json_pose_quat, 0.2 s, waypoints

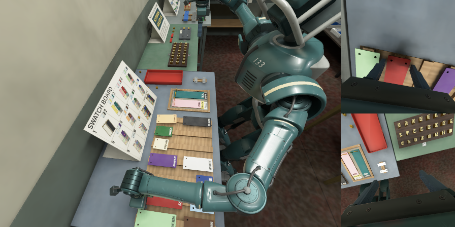R 333 -377 1088, 0 0 -100, -1 -100 0, 110. L 509 484 826, -1 0 -100, -1 -100 0, 66. Base. Camera 361 584 1515, 12 -60 -79, -99 -13 -5
{"right": {"position": [0.333, -0.377, 1.088], "rotation": [0.002, 1.000, -0.003, 0.001], "gripper": 0.110}, "left": {"position": [0.509, 0.484, 0.826], "rotation": [0.001, -1.000, 0.004, 0.003], "gripper": 0.066}, "base": [0.000, 0.000, 0.000]}

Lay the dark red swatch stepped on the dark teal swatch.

{"left": {"position": [0.509, 0.484, 0.825], "rotation": [0.001, -1.000, 0.001, 0.003]}}
